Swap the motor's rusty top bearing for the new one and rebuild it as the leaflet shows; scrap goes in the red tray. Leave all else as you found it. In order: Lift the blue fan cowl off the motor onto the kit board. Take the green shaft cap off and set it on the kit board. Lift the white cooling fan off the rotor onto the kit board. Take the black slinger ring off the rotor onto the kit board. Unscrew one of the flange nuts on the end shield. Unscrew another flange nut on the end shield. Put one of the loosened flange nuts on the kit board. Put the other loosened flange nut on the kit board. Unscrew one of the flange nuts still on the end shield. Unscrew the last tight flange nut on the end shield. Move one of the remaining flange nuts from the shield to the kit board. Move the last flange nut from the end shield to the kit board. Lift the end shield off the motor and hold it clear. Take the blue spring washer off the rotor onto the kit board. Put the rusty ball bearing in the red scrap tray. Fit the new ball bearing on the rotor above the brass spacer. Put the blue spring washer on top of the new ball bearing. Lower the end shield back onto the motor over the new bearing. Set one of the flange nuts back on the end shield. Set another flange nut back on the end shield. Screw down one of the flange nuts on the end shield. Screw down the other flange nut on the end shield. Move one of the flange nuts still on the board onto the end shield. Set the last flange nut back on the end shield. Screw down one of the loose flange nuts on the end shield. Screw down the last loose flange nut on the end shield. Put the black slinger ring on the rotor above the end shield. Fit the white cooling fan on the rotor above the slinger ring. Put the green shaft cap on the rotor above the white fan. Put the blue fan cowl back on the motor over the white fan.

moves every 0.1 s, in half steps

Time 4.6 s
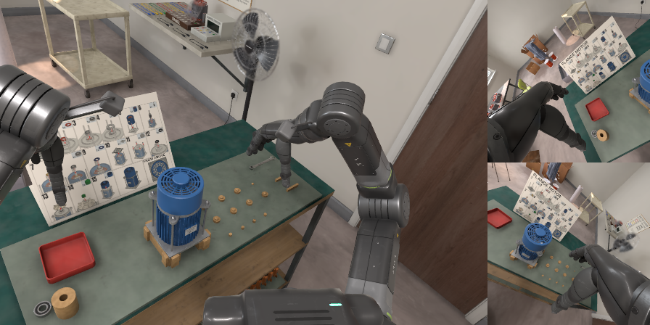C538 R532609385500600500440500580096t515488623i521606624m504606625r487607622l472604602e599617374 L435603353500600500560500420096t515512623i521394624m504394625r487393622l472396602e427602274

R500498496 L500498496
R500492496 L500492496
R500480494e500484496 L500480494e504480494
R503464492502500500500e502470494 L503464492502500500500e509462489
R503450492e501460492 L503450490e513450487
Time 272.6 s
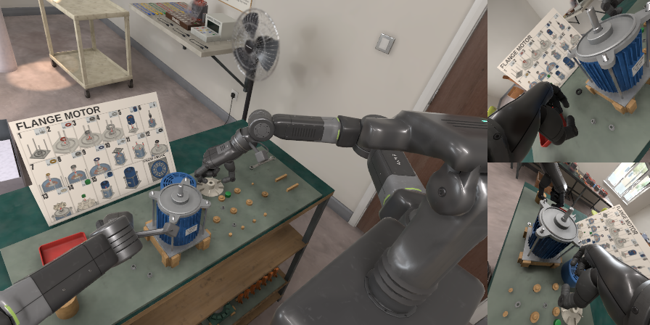C538 R508665424500600499403500474023t516520607i516573608m506544574r490540566l478539560e607607427 L457675371498600509536509407008t517470607i518438608m506457574r490460566l479461560e436606275

R535602543502448500500t501510500i501489500e492580497 L515588507486488497500t500498498i500504498m500500499r500500498l500500498e504538554
R535604537500452500500i501495500e482576495 L512568505490492497500t500501500i500501500m500500501r499500500l500499500
R530586530502456500500i501496500 L510546501492494497500t500498500i500502500m500500499r500500499l500500499
R522564522502466500500t500499500i500499499 L504518498t500499501i499498501m500500501r500500501l500500501
R513542511502478500500t500497499i501494498m500500499r500500499l501500499 Li500499500
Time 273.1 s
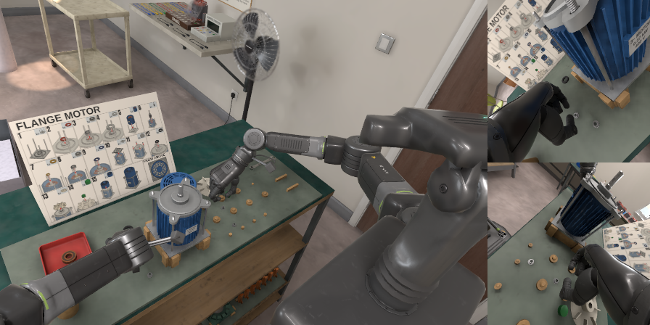C538 R515688433500600500421500439008t517530607i518563608m506543574r490540566l478539560e603624426 L460691372500600499543499410006t517469606i518439607m506457573r490460566l479461559e437613284

R508518505t501500500i500499500m500500501r500500501l501500500
Rt500501500i500499500m500500501r500499500
R502496500500500500500t501507498i501496498m500500499r500500498l500500499
Rt500503500i500501500m500501500r500500499l500500501
R500498498m500500501r500500501
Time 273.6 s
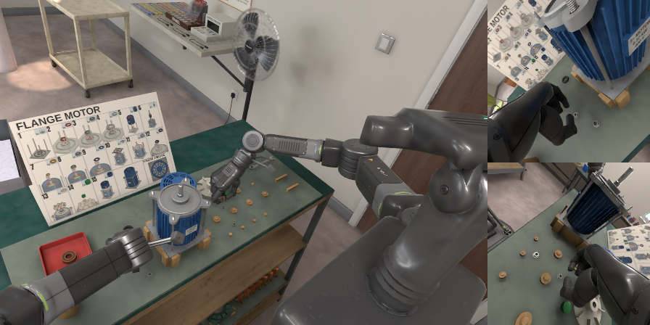C538 R516691434499600500424500435003t518533605i519559606m506544573r490540565l479539559e602625425 L460691372500600500543500410006t517468606i518438607m506457574r490460566l479461560e437613284

Rm500500501l500500501
Ri499501501r500500501
R498498498 L500498498
L498498498
R498498498
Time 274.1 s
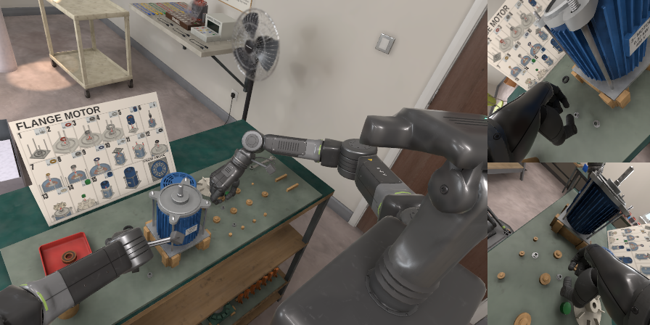C538 R516691434500600500424500435006t518532606i518562608m506544574r490540566l479539560e602625425 L460691372500600500543500409006t517468606i518438607m506457574r490460566l479461560e437613284

hold
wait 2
R502510498 L502510498
R502522496 L502524498
R502532496 L500534498
R500530498 L500534500
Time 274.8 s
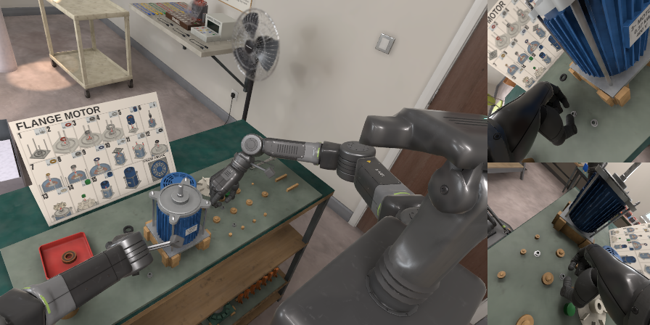C538 R516695434500600500424500435006t518532606i518562608m506544574r490540566l479539560e601627425 L460695372500600500543500409006t517468606i518438607m506457574r490460566l479461560e437615284

R502526498 L500528498
R502520498 L500520498
R502510498 L502510498
hold
hold
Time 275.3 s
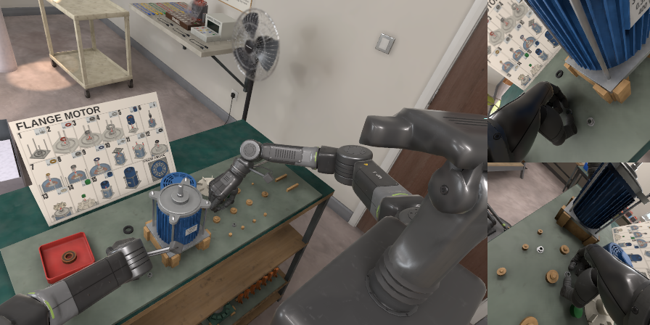C538 R516700434499600500424499435005t518532606i518562608m506543574r490540566l479539560e601630424 L459700372500600500543500410006t517468606i518439607m506457574r490460566l479461560e438618285

Li500499501
Rt500503500i500497500 Lt501497500i500502501
R502496498t500505500i501495500 L502496498t500495500i500504501
R502492498 L502494498
Ri501495500 L502494498t500497500i501505500
Rt500499499i500499499 Lt500503500i500501499
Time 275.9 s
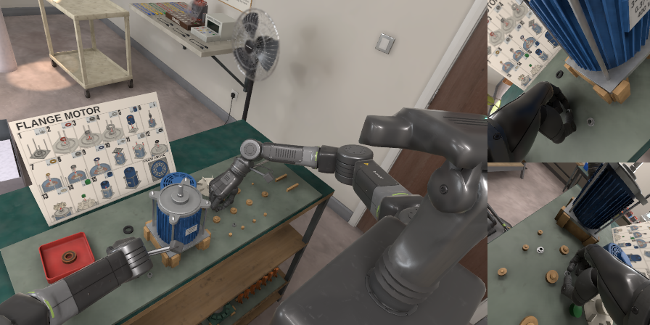C538 R516699434500600500424500435000t518535607i519558609m506543574r490540566l479539560e601630424 L460699372500600500543500410000t517464607i519442609m506457574r490460566l479461560e438618285

Rt500500498i500498498m500500498r500500498l500500498 L500496498t500501499i500502498m500500499r500500498l500500499
Rt500502498i500497498m500500497r500500497 Lm500500497r500500497l500500497
Rm500500497r500500497l501500497 Lt500499499i500502499
Rm500500497r500500497 Lm500500497r500500497
Rm500500497r500501498l500500498 Lt500499500i500502500m500500497l501499498
